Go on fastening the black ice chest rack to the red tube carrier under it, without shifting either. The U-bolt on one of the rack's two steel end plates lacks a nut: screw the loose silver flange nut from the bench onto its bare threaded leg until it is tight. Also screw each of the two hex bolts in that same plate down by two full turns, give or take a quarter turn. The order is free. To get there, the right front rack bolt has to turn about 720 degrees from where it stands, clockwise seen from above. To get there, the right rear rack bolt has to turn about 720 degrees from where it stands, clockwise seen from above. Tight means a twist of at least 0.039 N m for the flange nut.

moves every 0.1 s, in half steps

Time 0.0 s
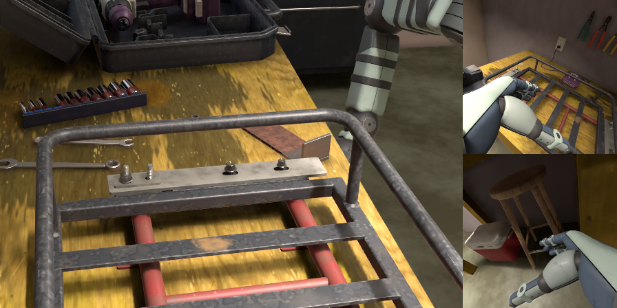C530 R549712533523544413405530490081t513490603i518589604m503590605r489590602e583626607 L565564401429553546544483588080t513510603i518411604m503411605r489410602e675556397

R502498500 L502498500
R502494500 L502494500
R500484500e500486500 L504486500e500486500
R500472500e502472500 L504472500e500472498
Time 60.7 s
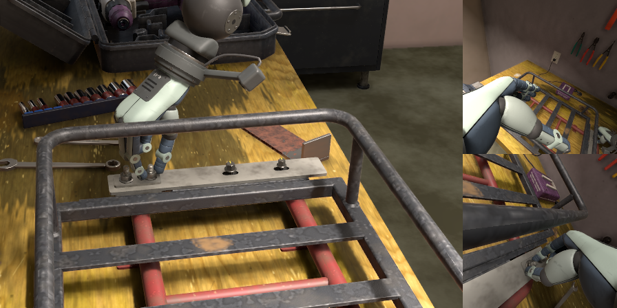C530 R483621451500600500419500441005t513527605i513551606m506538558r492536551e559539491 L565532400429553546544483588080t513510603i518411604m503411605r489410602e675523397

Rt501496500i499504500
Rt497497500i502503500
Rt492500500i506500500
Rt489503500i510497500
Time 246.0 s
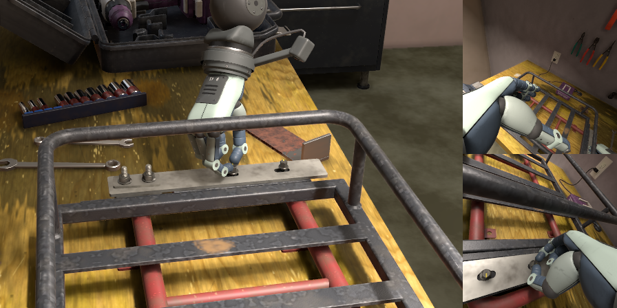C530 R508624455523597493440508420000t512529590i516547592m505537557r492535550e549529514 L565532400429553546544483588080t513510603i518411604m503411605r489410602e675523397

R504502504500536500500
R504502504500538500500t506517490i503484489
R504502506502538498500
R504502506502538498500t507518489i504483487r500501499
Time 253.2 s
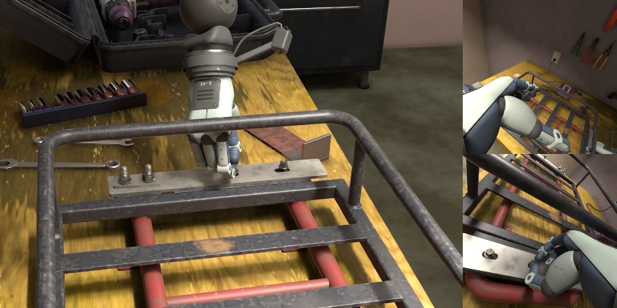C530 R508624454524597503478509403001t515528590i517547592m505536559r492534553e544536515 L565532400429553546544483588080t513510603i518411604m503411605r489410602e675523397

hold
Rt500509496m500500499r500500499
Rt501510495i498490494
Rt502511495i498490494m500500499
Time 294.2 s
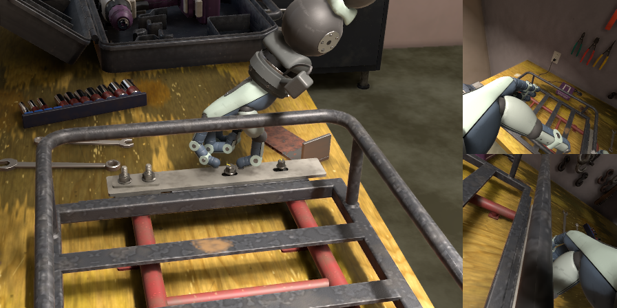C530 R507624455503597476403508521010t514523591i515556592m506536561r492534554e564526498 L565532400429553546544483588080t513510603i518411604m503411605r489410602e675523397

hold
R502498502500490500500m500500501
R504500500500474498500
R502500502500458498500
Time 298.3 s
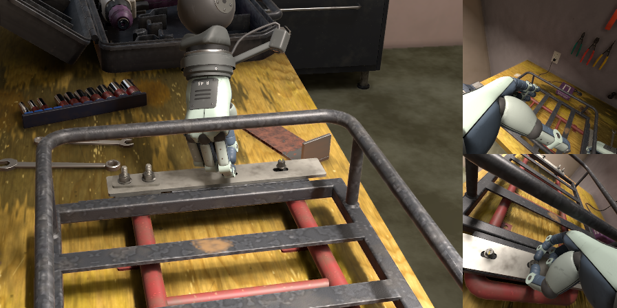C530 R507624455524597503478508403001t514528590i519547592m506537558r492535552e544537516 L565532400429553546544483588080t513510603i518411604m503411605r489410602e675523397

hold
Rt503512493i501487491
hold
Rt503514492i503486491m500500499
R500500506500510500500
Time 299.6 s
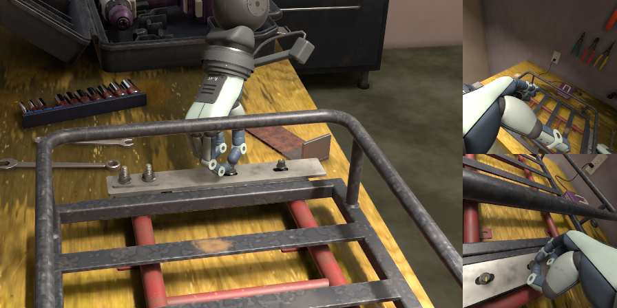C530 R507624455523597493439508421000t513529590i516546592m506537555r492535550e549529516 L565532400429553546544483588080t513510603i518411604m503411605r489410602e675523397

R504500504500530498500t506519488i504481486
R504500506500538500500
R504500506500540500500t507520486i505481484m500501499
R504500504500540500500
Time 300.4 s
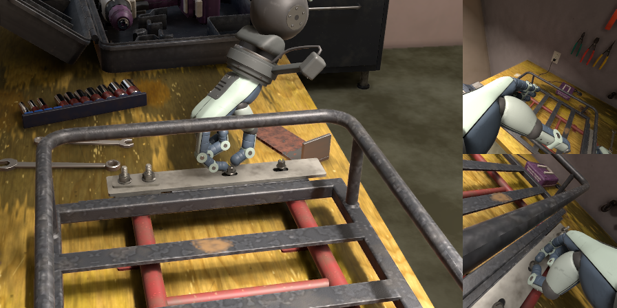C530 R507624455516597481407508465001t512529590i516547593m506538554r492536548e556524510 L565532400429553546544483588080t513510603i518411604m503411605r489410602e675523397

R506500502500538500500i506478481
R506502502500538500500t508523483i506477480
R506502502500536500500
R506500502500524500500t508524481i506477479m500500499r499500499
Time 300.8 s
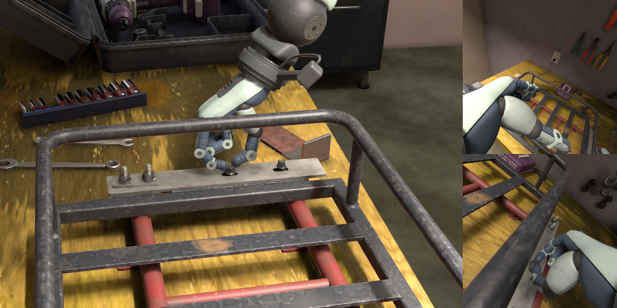C530 R507624455510597478401508489001t512529590i516547593m506538554r492536548e560524504 L565531400429553546544483588080t513510603i518411604m503411605r489410602e675523397

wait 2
Rt507522485i505479482
Rt504511494i502489493
Rt500499500i500499500
Ri500501500
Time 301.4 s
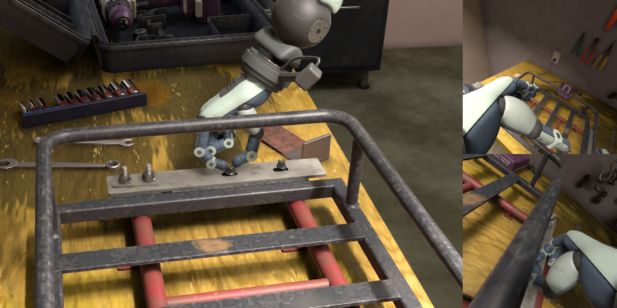C530 R507624455509597478400508496001t512529590i516547593m506538553r491536547e561524504 L565532400429553546544483588080t513510603i518411604m503411605r489410602e675523397

Rt500499500
Rt500498500i500502500
Rt500497500i500502500
Rt500494500i499506499m500500502r500500501
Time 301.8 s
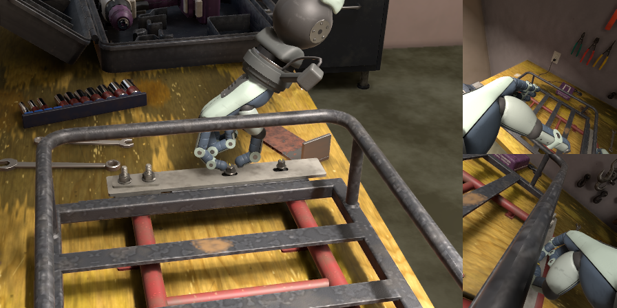C530 R508624455509597478400508496005t512526590i516549593m506538553r491536547e561524503 L565531400429553546544483588080t513510603i518411604m503411605r489410602e675523397

Rt501494500i499509498m500499505r501499504
R500500502t502497500i499507499m500498506
Rt502500500i500502500m500499506r500499505
Ri500499500m499500505r500499504
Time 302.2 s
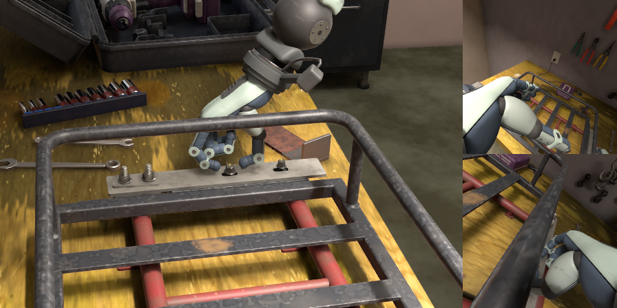C530 R507624455509597478400508496011t514523590i515556592m506536560r492534552e561524503 L565532400429553546544483588080t513510603i518411604m503411605r489410602e675523397

Rr500499504
hold
hold
R500498502500486500500
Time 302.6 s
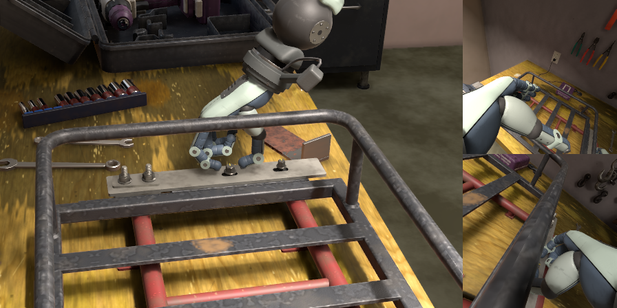C530 R507624455509597478400508496010t514523590i515556591m505536562r492534555e561524503 L565532400429553546544483588080t513510603i518411604m503411605r489410602e675523397

R500498502500468500500
R498498504500452500500
R498498504500442500500
R498500504500446500500
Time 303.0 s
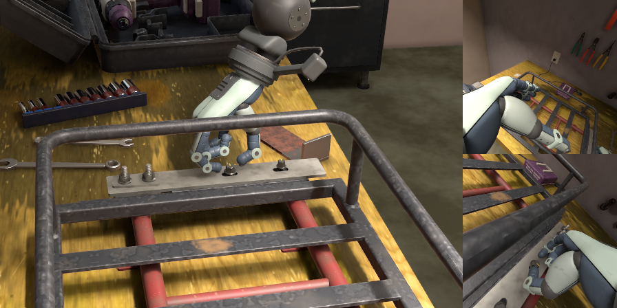C530 R507624455517597483409509459010t514523590i515556591m505536562r492534555e556524509 L565531400429553546544483588080t513510603i518411604m503411605r489410602e675523397

R500500504500454500500
R500498502498470500500
hold
hold
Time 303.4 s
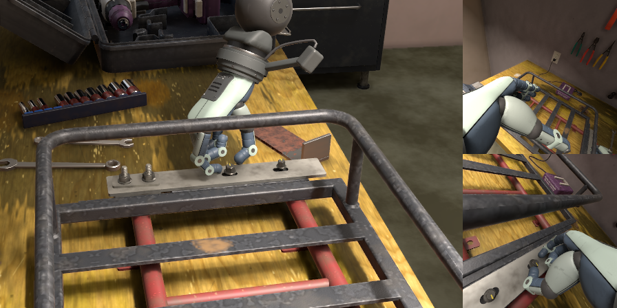C530 R507624455520597486418508443010t514523590i515556591m505536562r492534555e553526513 L565532400429553546544483588080t513510603i518411604m503411605r489410602e675523397

R508484503
R518470505502500502500
R537472511
R555480514502502502500
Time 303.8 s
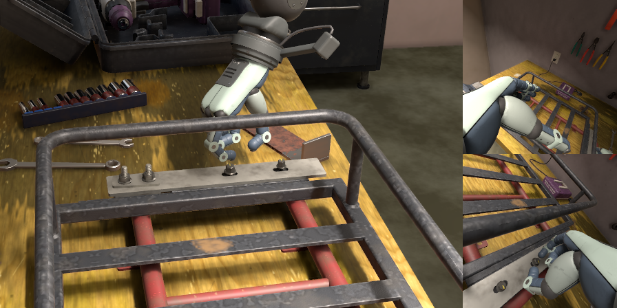C530 R513619457519597487418508444010t514523590i515556591m505536562r492534555e557521514 L565531400429553546544483588080t513510603i518411604m503411605r489410602e675523397

R565490515502502502500
R563498515502500502500
R545506513502500502500
R527512508
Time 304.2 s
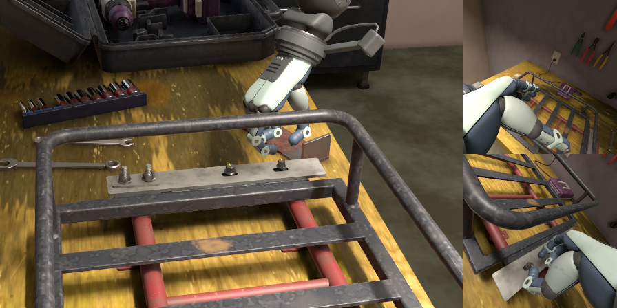C530 R524620459516598488417507444010t514523590i515556591m505536562r492534555e563516514 L565531400429553546544483588080t513510603i518411604m503411605r489410602e675523397

R514508505
hold
hold
hold
R496508502
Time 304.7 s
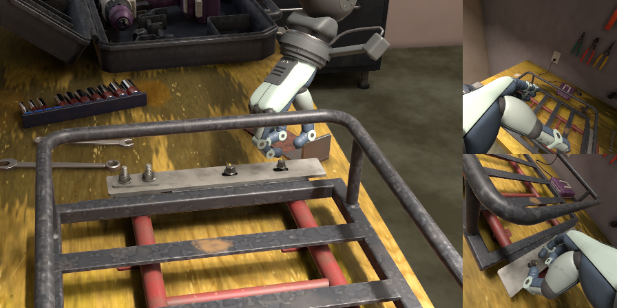C530 R525620460517598488417507444010t514523590i515556591m505536562r492534555e564516514 L565532400429553546544483588080t513510603i518411604m503411605r489410602e675523397

R490516499
R490518499
R494518500
hold
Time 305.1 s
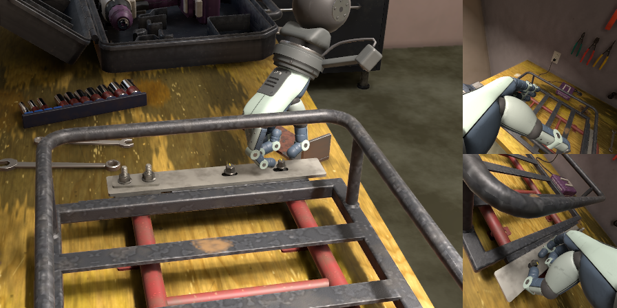C530 R523624459517598488417508444010t514523590i515556591m505536562r492534555e561519512 L565532400429553546544483588080t513510603i518411604m503411605r489410602e675523397

R502502502
hold
hold
hold
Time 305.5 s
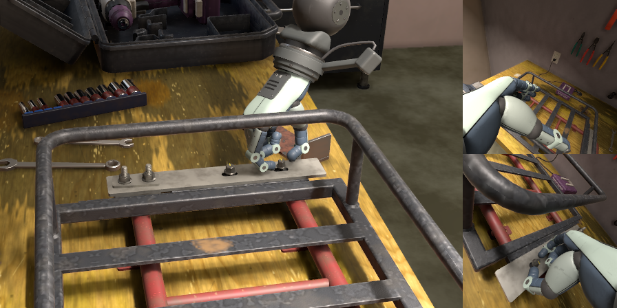C530 R523625459517598488417507444010t514523590i515556591m505536562r492534555e561519512 L565531400429553546544483588080t513510603i518411604m503411605r489410602e675523397

R500500502
R500502502
R502504502
R502504502
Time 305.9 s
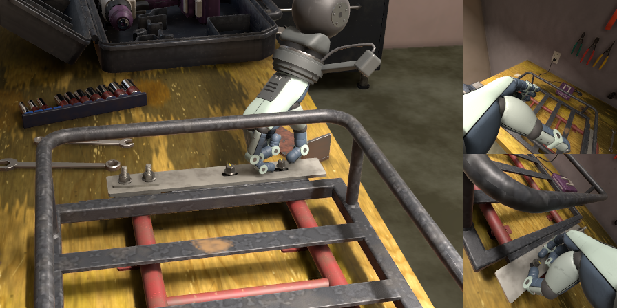C530 R523626459517598488417507444010t514523590i515556591m505536562r492534555e560519512 L565532400429553546544483588080t513510603i518411604m503411605r489410602e675523397

R502504502
hold
R502502504
R502504504
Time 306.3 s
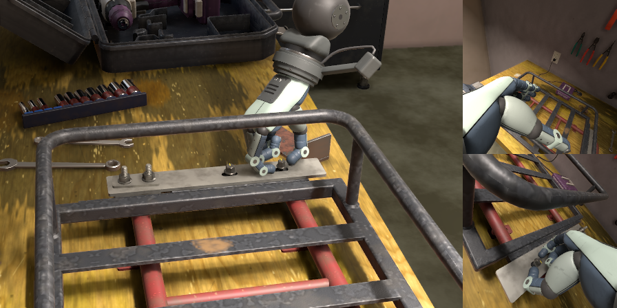C530 R523626459517598488417507444010t514523590i515555591m505536562r492534555e560520511 L565531400429553546544483588080t513510603i518411604m503411605r489410602e675523397

R502498502
Ri499500501
hold
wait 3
R498492502500492500500t500501500i500499500
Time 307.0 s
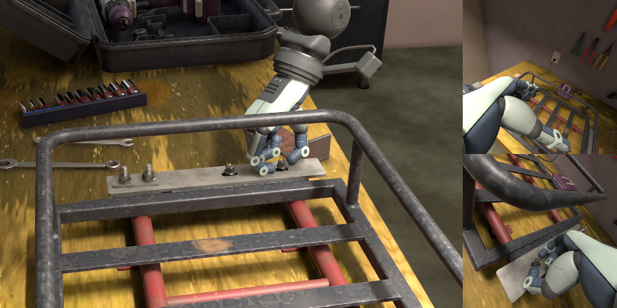C530 R523626459517598488417507444010t514523590i514556592m505536562r492534555e560520511 L565531400429553546544483588080t513510603i518411604m503411605r489410602e675523397

R498486502502486498500i500498499
R498488502t500505499i501495498m500500499r500500499
Rt501508497i502492496m501500497r500500497
R502498502t500500501i500501501m500500501r500500501
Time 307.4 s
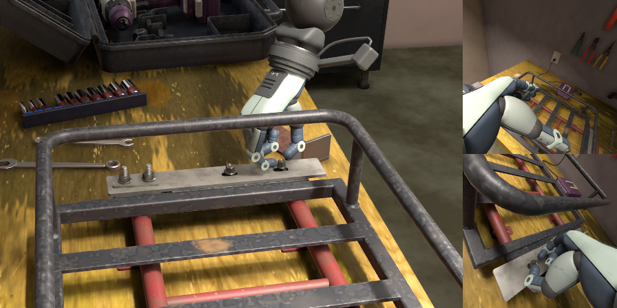C530 R523624459518598490421509439004t515527589i515551590m505536561r492534554e560519513 L565531400429553546544483588080t513510603i518411604m503411605r489410602e675523397

Rt500497501
Rt500494502i499506502r500500502
Rt500495500i499504500
hold
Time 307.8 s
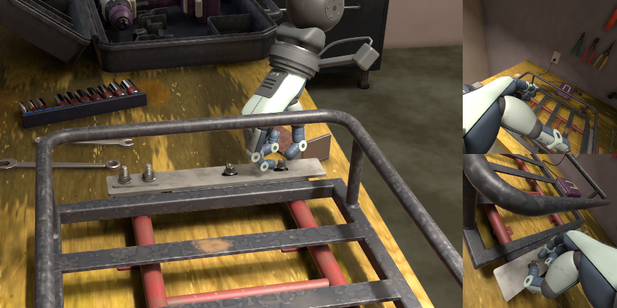C530 R523624459518598490421509439010t515523590i515556592m505536562r492534556e560519513 L565531400429553546544483588080t513510603i518411604m503411605r489410602e675523397

hold
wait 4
Rt500503500i500497500
Rt500504500i501495500
hold
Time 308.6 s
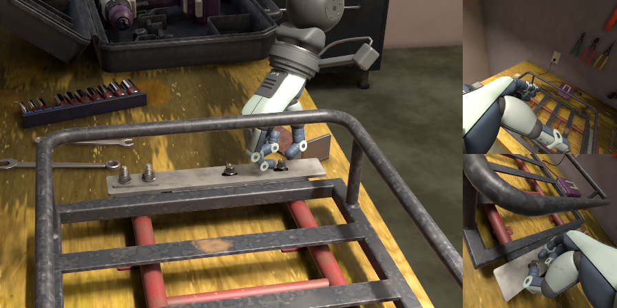C530 R523624459518598490421509439008t515524590i515554591m505536562r492534556e560519513 L565531400429553546544483588080t513510603i518411604m503411605r489410602e675523397

Rt500503500i501495500
Ri500495500
Rt500502500i500495500
Rt500502500i500495500
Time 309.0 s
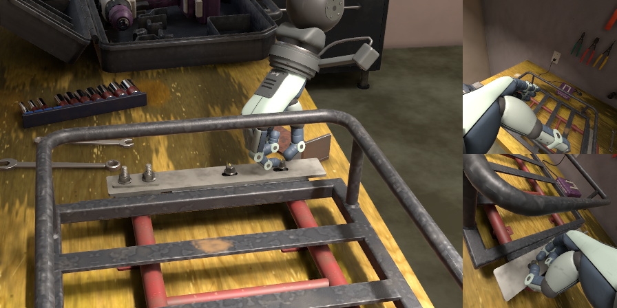C530 R523624459518598490421509439002t515527590i515548592m505536562r492534556e560519513 L565531400429553546544483588080t513510603i518411604m503411605r489410602e675523397

Rt500502500i501495500
Rt500503500i500499500
Rt500504500i500501499
Rt500504500
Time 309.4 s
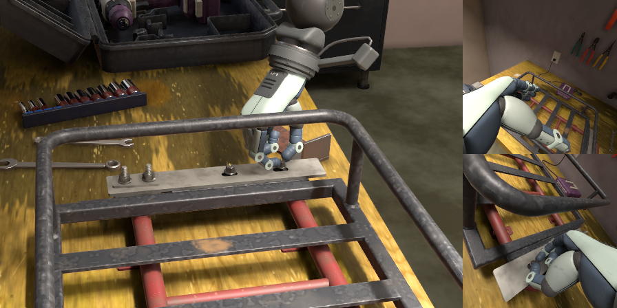C530 R523624459518598490421509439000t515530590i515548592m505536562r492534556e560519513 L565532400429553546544483588080t513510603i518411604m503411605r489410602e675523397

Rt500503498i501494497m500500499r500500499
R500500502m500500498r500500498
hold
Rm500500498
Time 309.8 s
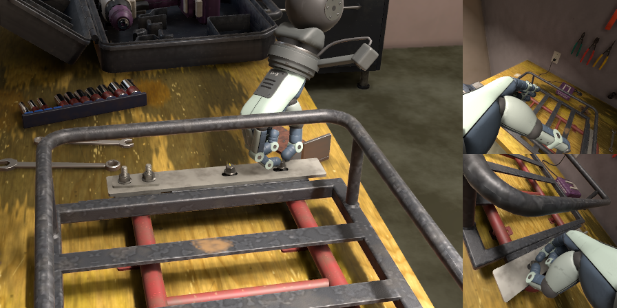C530 R523624459518598490421509439000t515529590i516546591m505536560r492534554e560519513 L565532400429553546544483588080t513510603i518411604m503411605r489410602e675523397

Rt501505498r500501499
Ri501494497r500501499
Rt500507497i501493497m500500499
hold
Rt501508496i502492496r500500499
hold
Rt501509495i502491495m500501499r500500499
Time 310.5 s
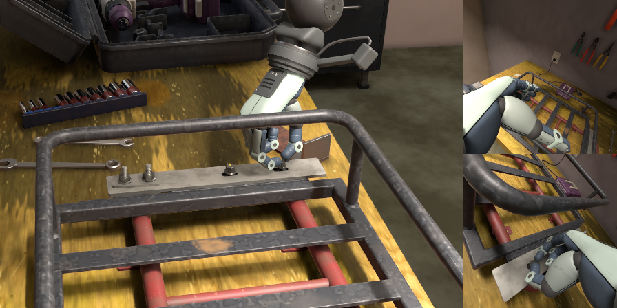C530 R523624459518598490421509440000t515529590i518546592m505536559r492535552e560519513 L565532400429553546544483588080t513510603i518411604m503411605r489410602e675523397

hold
Rt500511494i498489494r500500499
Rt502511494m500500499
R500500504500508500500t503512494i497490494m500500498r500500498
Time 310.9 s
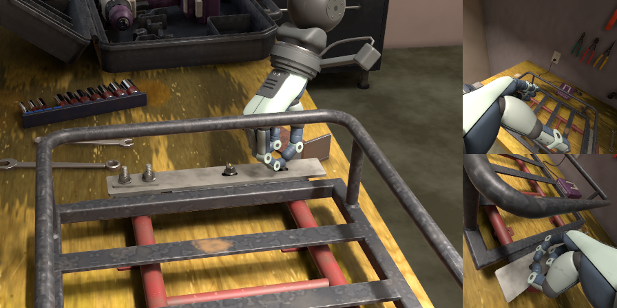C530 R524624458518598490421509440000t513530590i518545592m505537558r492535551e560519513 L565531400429553546544483588080t513510603i518411604m503411605r489410602e675523397

R498500506500524500500i499488492r500500498
R497500508500536500500t505513492i501487491m500500498
R497500508500540500500t505514492r500501499
R497500510500532500500i502487491
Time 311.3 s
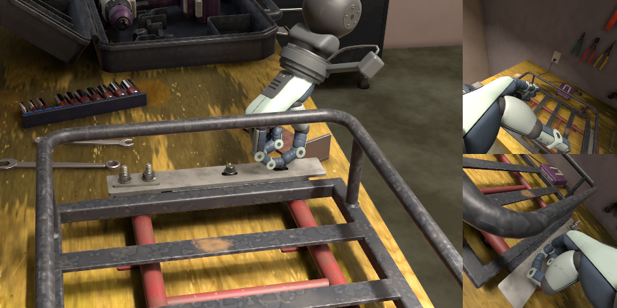C530 R523624458516598485408509461000t517534588i516543591m505537555r492535549e564518509 L565532400429553546544483588080t513510603i518411604m503411605r489410602e675523397

R499498510500518500500t500511494i503487491
R499498510500510500500t500512493i503486491
R501498510502508500500t500513493i503486490
R501500510502508500500t501514492i504485489
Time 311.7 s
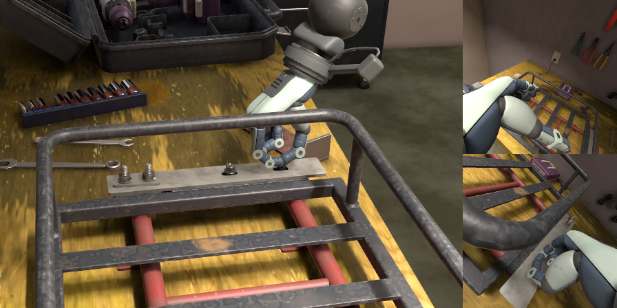C530 R523624458514598485406509468000t516535589i516543591m505537555r492535549e566518507 L565532400429553546544483588080t513510603i518411604m503411605r489410602e675523397

R501500510500508500500t501515491i504484488
R501500510500506500500t501515490
R499500510500506500500t501516489i504483486
R499500510500508500500i504482486
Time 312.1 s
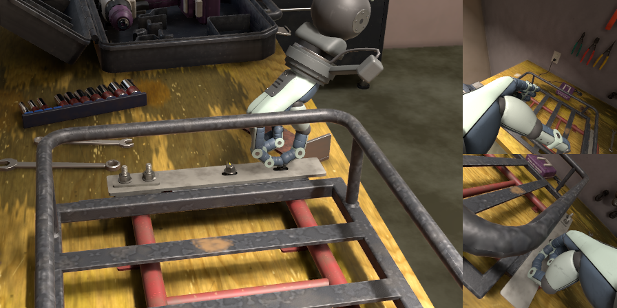C530 R523624458514598483404509473000t516535590i516543591m505537555r492535549e566518506 L565532400429553546544483588080t513510603i518411604m503411605r489410602e675523397

R501500510500508502500t502517488
R501500510500506502500i505482485m500500499
R501500510502506500500t502518487i505481484r500500499
R501500510502512498500t502518486i505481483
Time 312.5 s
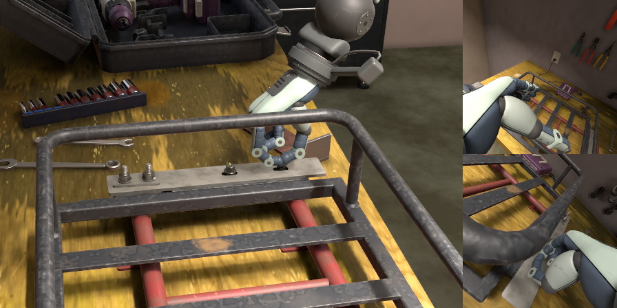C530 R523624458512598483403508477000t516535590i516542591m505537554r492536549e568518505 L565532400429553546544483588080t513510603i518411604m503411605r489410602e675523397

R501500510500520500500t502519486i505480483
R501500510500528500500t502519485
R501500510500534500500t502520484i505480482
R503502510500538500500m500501499
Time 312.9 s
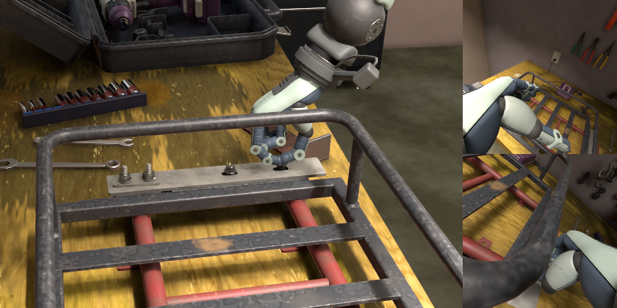C530 R523624458508598481400509500000t516535590i516542592m505537554r492535548e570518501 L565532400429553546544483588080t513510603i518411604m503411605r489410602e675523397

R503502510500540500500t503521483i505480481
R503502510502538500500i505479480r500501499
R503502510502534500500t503522482e495514488
R503502508500524500500t503522481i505479479e484512497
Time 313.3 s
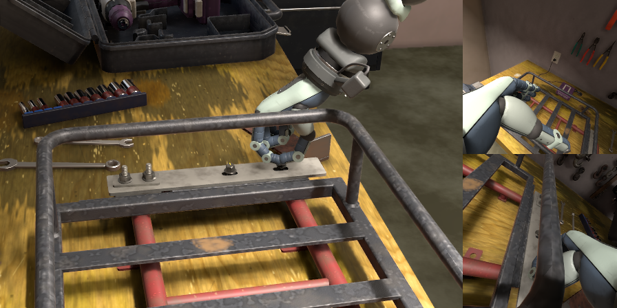C530 R523623458503598479404508526000t516535590i516542592m505538553r492536547e572520497 L565532400429553546544483588080t513510603i518411604m503411605r489410602e675523397

R503502508500512498500t503522482i505479480
hold
R503502508500502500500
Rt503521483i505480481
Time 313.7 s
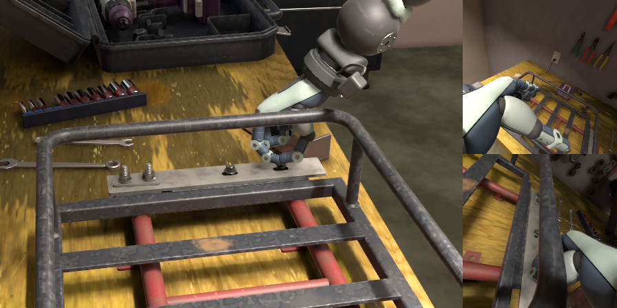C530 R523623458502598479405508529000t516536590i516542592m505538553r492536547e571521497 L565532400429553546544483588080t513510603i518411604m503411605r489410602e675523397

hold
R502498504
Rt503521482i505480480
Rt503520482
Ri505481480
hold
Rt502517484i505483483m500500498r500501498
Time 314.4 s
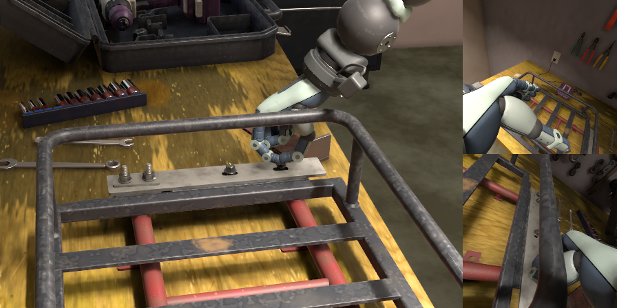C530 R523623458503598479405509529000t516535590i516542591m505538553r492536547e572521497 L565532400429553546544483588080t513510603i518411604m503411605r489410602e675523397

Rt502514486i504486485m500500499r500500499
Rt500504494i502497494m500499502r500498503
Rt498490500i499512500m500499507r500496506
Rt497484503i498517503r500499505
Rt498486503m500500505r500499505
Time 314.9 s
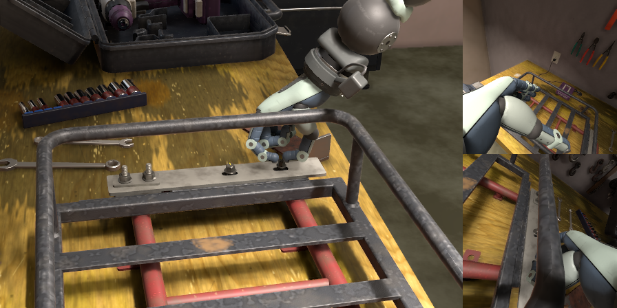C530 R523623458503598479405509529004t515528589i518551591m505537558r492534551e572521497 L565531400429553546544483588080t513510603i518411604m503411605r489410602e675523397

Rt499493501i498507501m500500505r500500505
Rt500499500i499501500
Rt500501500i499498500m500500502
Rt500502500i499498500
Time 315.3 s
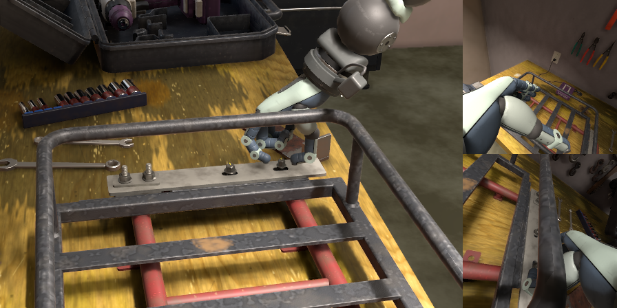C530 R523623458503598479405509529013t514521590i515558592m505537562r492534556e572521497 L565532400429553546544483588080t513510603i518411604m503411605r489410602e675523397

hold
R500500504498492500500i500499499
R500500504498478500500t500501500
R500500504500462502500i500499500
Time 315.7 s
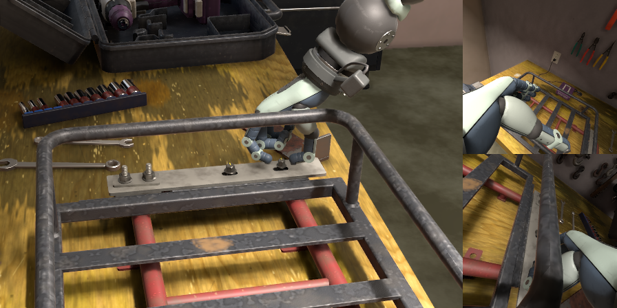C530 R523624458504598479403509524011t514523590i515556592m505537562r492534556e571520498 L565532400429553546544483588080t513510603i518411604m503411605r489410602e675523397

R498500506500448502500i500499500
R500500504500440500500t500501500
R500500504500436500500i500499500
R498500504500436500500i500499500
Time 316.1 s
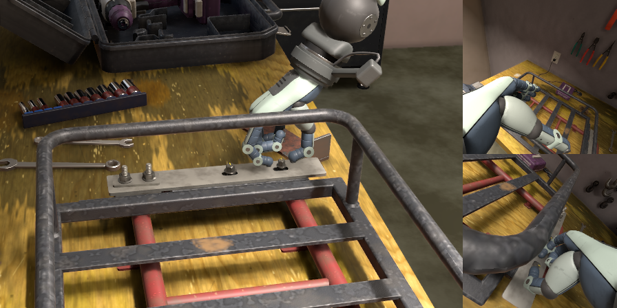C530 R523624459512598483403508478010t514524590i515555592m505537562r492534556e565518507 L565531400429553546544483588080t513510603i518411604m503411605r489410602e675523397

R498498504500440500500
R500500504500448500500
R502500504498460500500
R502498502498476500500
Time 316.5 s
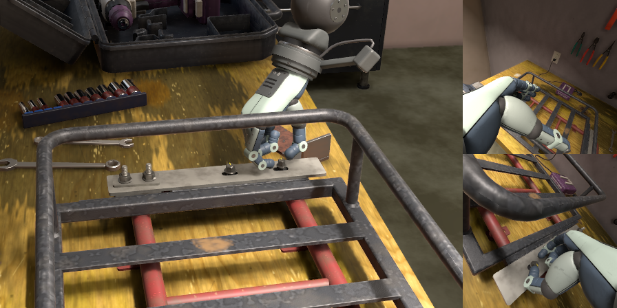C530 R523624459518598489418508443009t514524590i515555592m505537562r492534556e558519515 L565532400429553546544483588080t513510603i518411604m503411605r489410602e675523397

hold
R502500502
R502500502500500500500
hold
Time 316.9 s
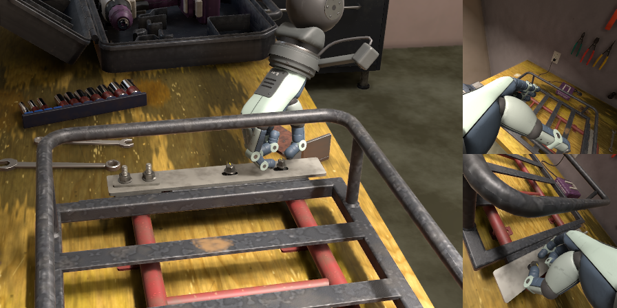C530 R523624459518598489421508439009t514524590i515555592m505537562r492534556e558519516 L565531400429553546544483588080t513510603i518411604m503411605r489410602e675523397

hold
hold
R502500502500490500500
R502498502500478500500
R500498502500472502500
